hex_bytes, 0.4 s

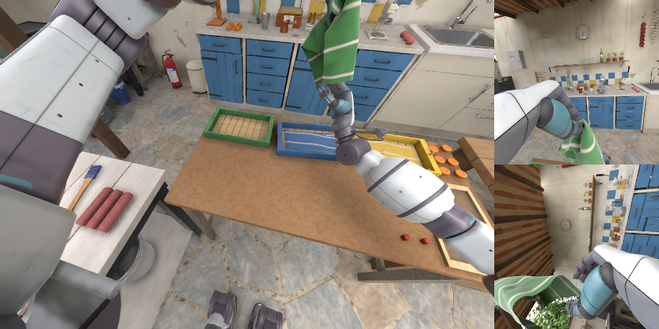R 248 276 525, -76 -57 30, 41 -8 91, 51, tips 21 22 153, 30 94 154, 6 94 155. L 196 36 484, 45 81 37, 15 34 -93, 0, tips 21 -50 154, 27 -67 156, 6 -60 153. Base. Head 15 54. Camera 596, 0 81 58, 100 0 0

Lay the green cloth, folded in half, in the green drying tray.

8067FD826800800800909800800800800800800800800800800800800800800800FFF800800800800800800800800800800800800800800
